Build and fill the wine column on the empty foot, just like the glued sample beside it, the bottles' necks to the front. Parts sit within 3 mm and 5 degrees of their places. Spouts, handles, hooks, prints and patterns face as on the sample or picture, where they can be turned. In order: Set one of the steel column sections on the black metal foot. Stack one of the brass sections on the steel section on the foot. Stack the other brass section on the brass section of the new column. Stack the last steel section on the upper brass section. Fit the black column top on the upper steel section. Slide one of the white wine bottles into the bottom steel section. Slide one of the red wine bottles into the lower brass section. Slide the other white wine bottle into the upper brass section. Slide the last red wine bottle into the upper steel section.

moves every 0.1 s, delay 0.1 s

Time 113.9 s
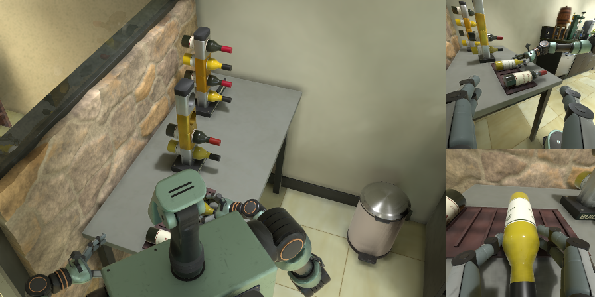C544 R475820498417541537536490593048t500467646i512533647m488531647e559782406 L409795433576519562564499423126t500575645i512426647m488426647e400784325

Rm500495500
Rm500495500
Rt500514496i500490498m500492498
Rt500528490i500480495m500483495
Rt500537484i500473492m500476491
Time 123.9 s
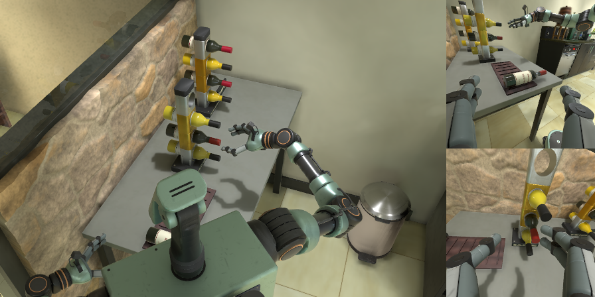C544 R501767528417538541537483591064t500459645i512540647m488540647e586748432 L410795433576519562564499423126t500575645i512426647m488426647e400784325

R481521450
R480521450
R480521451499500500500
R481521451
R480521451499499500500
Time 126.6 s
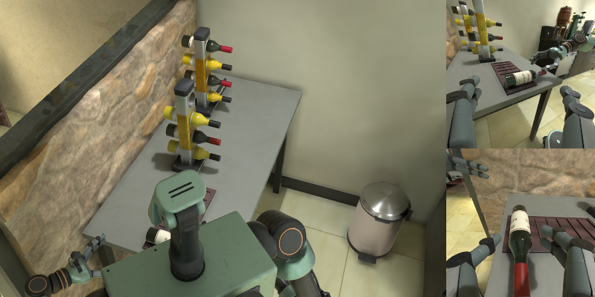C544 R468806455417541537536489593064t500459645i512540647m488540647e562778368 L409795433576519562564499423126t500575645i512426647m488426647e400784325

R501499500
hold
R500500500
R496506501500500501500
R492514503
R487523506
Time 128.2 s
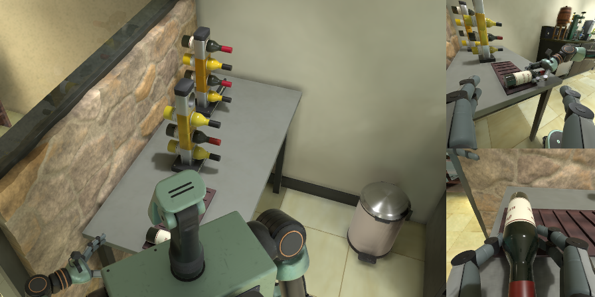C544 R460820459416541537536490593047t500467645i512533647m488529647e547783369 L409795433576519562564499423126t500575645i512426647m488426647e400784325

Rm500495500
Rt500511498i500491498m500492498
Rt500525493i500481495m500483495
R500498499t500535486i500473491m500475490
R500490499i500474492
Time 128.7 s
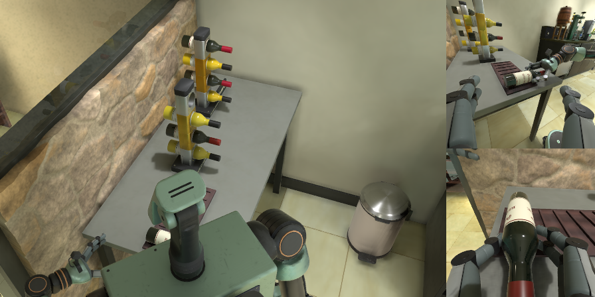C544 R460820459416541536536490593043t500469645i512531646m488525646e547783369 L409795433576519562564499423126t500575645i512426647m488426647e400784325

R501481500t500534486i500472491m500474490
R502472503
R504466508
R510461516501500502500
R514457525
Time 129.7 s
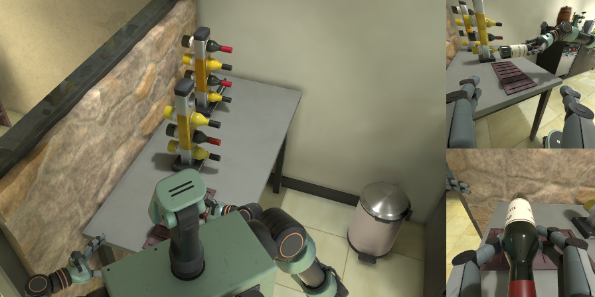C544 R470790478416541536535491593042t500470645i512531646m488525646e575774402 L409795433576519562564499423126t500575645i512426647m488426647e400784325

R519460535501500502500
R519460536
R519460537502501502500
R519461536
R519461535501500502500
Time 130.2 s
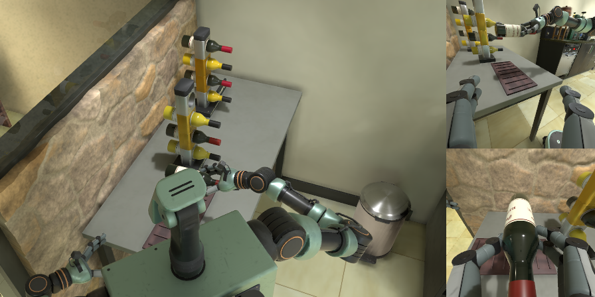C544 R479771497416540536536490593042t500470645i512531646m488525646e589751425 L409795433576519562564499423126t500575645i512426647m488426647e400784325

R519459536501500502500
R518460536
R519460537501501502500
R519462536
R520463539501500502500
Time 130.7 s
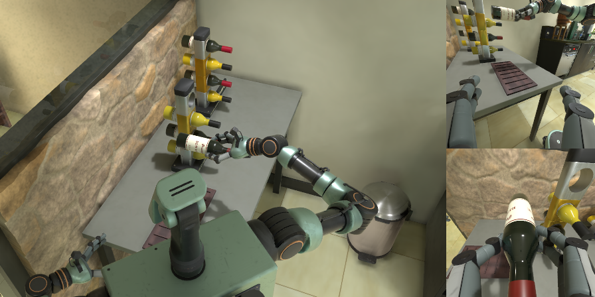C544 R489752517415539536536491593042t500470645i512531646m488525646e588741435 L409795433576519562564499423126t500575645i512426647m488426647e400784325

R519466540
R513476529
R505487514501501502500
hold
R500495498
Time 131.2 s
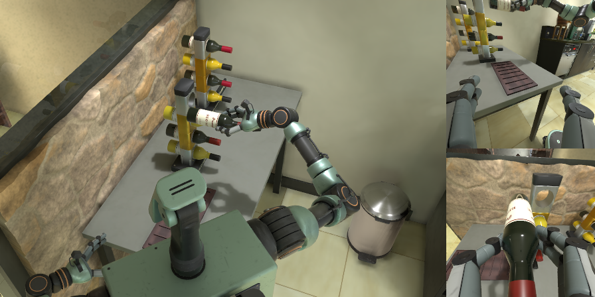C544 R496742532415538536536491593042t500470645i512531646m488525646e579745443 L409795434576519562564499423126t500575645i512426647m488426647e400784325

hold
hold
R500496498
hold
hold
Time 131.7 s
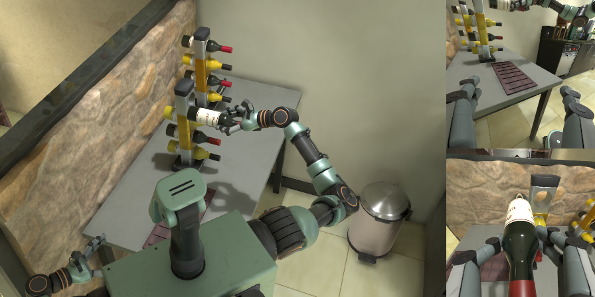C544 R496742532415538537536491593042t500470645i512531646m488525646e580745443 L410795433576519562564499423126t500575645i512426647m488426647e400784325

hold
hold
hold
R499496497
R498495496
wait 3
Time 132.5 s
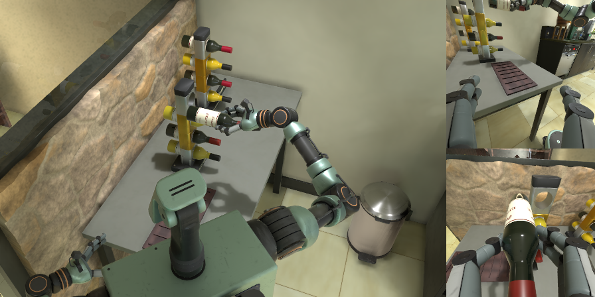C544 R496741532415538537536491593042t500470645i512531646m488525646e580745443 L410795433576519562564499423126t500575645i512426647m488426647e400784325

R503497507502500501500
R506497517503500500500
R509497528504500499500
R510498533505500499500
R507498531505500500500
R502497524504500500500
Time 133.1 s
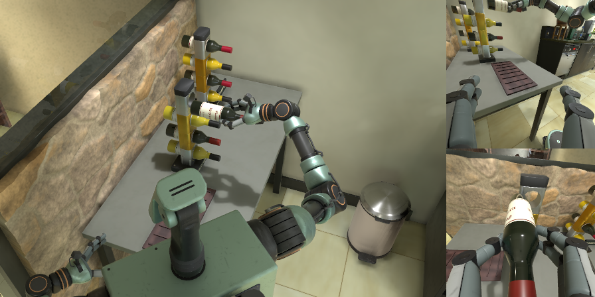C544 R500742545416538538536485592042t500470645i512531646m488525646e567747451 L410795434576519562564499423126t500575645i512426647m488426647e400784325

R494495514
R488495507502501501500
R485495503
R485496503
R479496506
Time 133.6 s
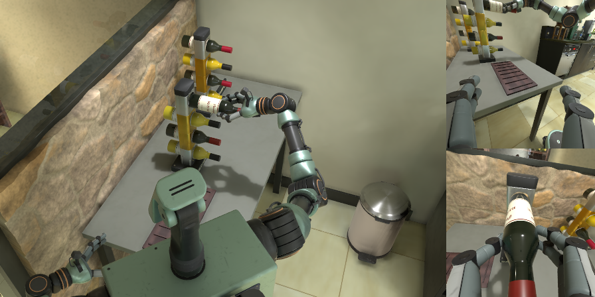C544 R496742552416538540536483592041t500470645i512531646m488525646e558748455 L409795433576519562564499423126t500575645i512426647m488426647e400784325

R471496509
R465495510
R462496511
R466496510501500500500
R472497508500500499500
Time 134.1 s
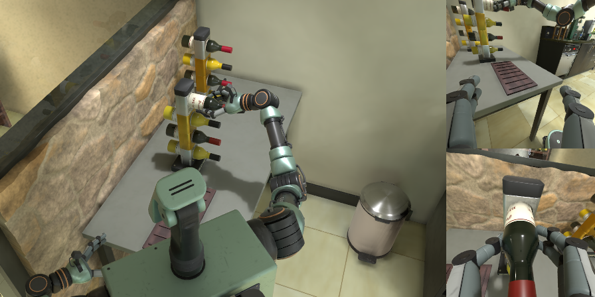C544 R479743558416538539536483592041t500470645i512531646m488525646e541747461 L409795434576519562564499423126t500575645i512426647m488426647e400784325

R483497504
R492499500499500498500t500526491i500479494m500480493
Rt500509498i500492499m500493499
Rt500499500i500501500m500501500
Rt500498500i500502500m500502500
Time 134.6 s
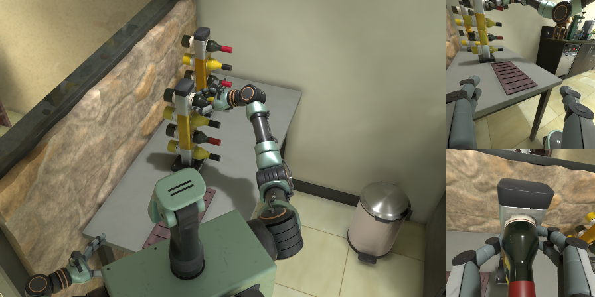C544 R473743560417541539535483592043t500469645i512532646m488526647e535745463 L409795433576519562564499423126t500575645i512426647m488426647e400784325

R500499498t500497500i500503500m500503500
Rt500497500i500504500m500504500
Rt500491500i500508500m500513500
Rt500493500i500506500m500513500
Ri500503500m500509500
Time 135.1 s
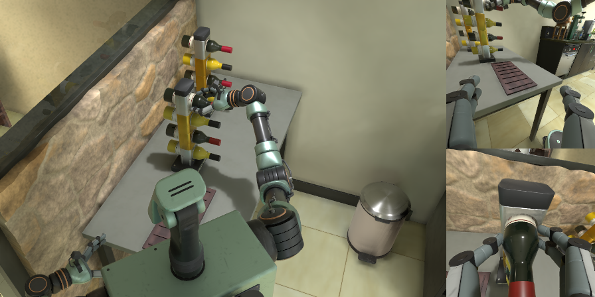C544 R473743560417540539535483592058t500462645i512538647m488534647e535745463 L409795433576519562564499423126t500575645i512426647m488426647e400784325

Rm500503500
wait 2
R501499498
R505500497
R509501495
R509502495501500502500
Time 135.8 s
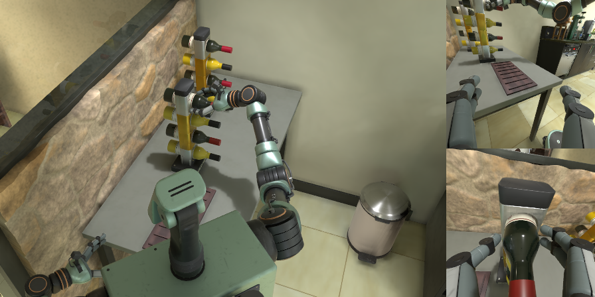C544 R474743560417541539535483592064t500459645i512540646m488540647e537746463 L409795433576519562564499423126t500575645i512426647m488426647e400784325

R506503497501500503500
R501503499501500502500
R497501500501500501500
R494500500501500501500
R493499501
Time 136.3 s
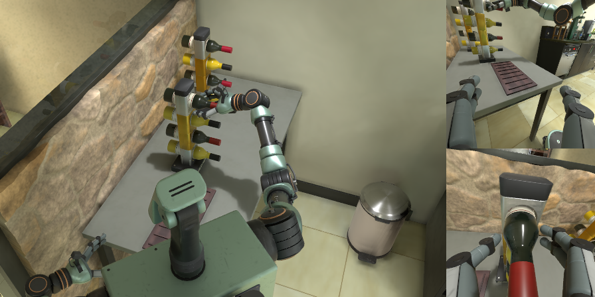C544 R476745559416537540536483592064t500459645i512540646m488540647e538747461 L409795433576519562564499423126t500575645i512426647m488426647e400784325

R493498501
R494499501
R496499500
hold
hold
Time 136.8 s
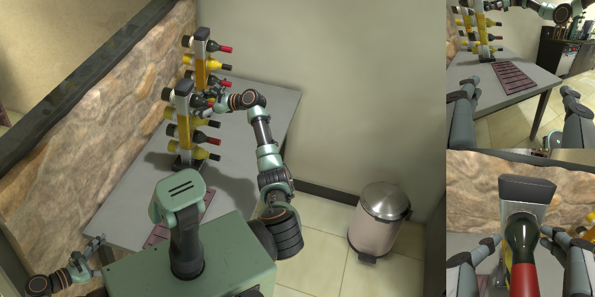C544 R473745560416537540536483592064t500459645i512540646m488540647e536747462 L409795433576519562564499423126t500575645i512426647m488426647e400784325

hold
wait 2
R501499500
R502500500
R501499499
hold
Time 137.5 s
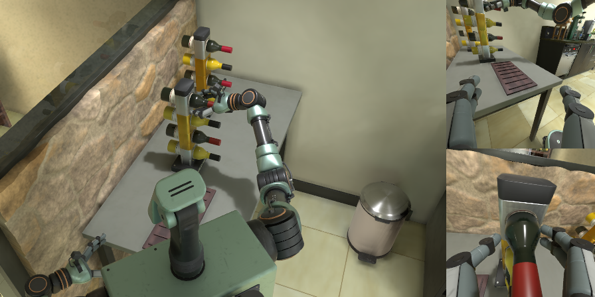C544 R473745561416537540536482592064t500459645i512540646m488540647e536746462 L409795433576519562564499423126t500575645i512426647m488426647e400784325

hold
R509496495
R520492491
R533489487
R536487485t500496501i500504500m500504500
R531486487t500488501i500513500m500513500
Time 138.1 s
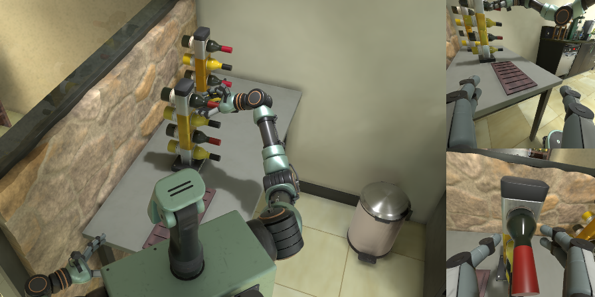C544 R482742557416537540536482592064t500459645i512540646m488540647e547748460 L409795433576519562564499423126t500575645i512426647m488426647e400784325

R521484490t500486500i500515500m500514500
R510475494i500511500
R503463497
R498451500t500498500
R495448500
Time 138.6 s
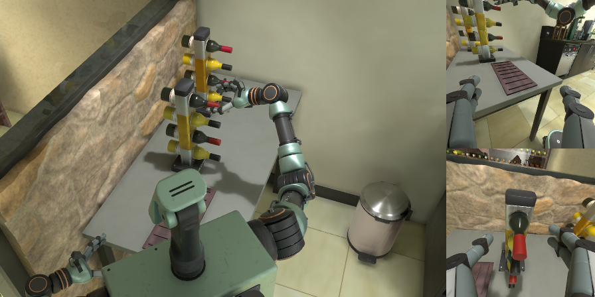C544 R490729554416537540536483592092t500445645i512554647m488554647e551742461 L409795433576519562564499423126t500575645i512426647m488426647e400784325

R497458499
R501474498
R502489498
hold
hold
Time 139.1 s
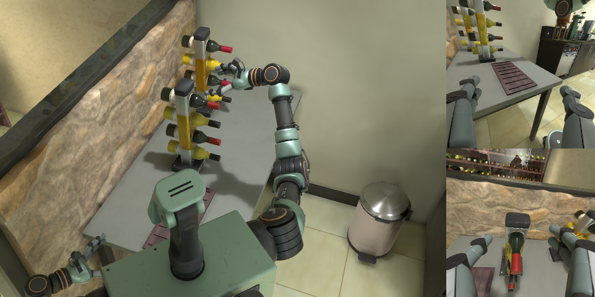C544 R489715554416537540536483592093t500444645i512554647m488554647e548736465 L409795433576519562564499423126t500575645i512426647m488426647e400784325

hold
R500499498
hold
hold
hold
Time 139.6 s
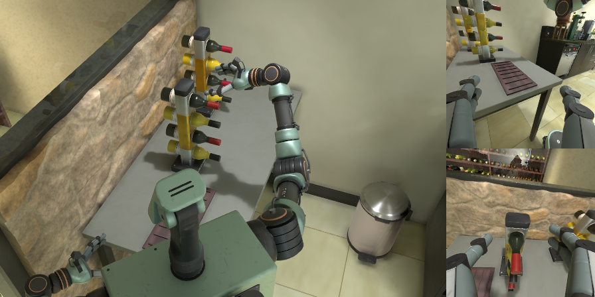C544 R489715554416537540536483592093t500444645i512554647m488554647e548736465 L409795433576519562564499423126t500575645i512426647m488426647e400784325

hold
hold
hold
hold
hold
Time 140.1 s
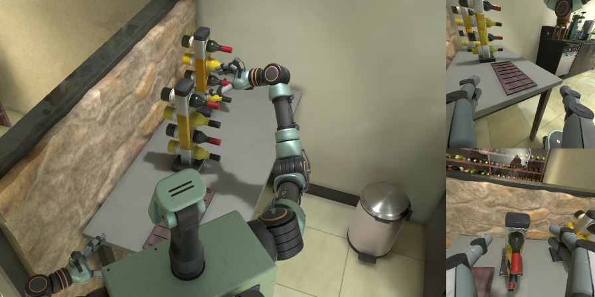C544 R490715554416537540536483592093t500444645i512554647m488554647e548736465 L409795433576519562564499423126t500575645i512426647m488426647e400784325

done
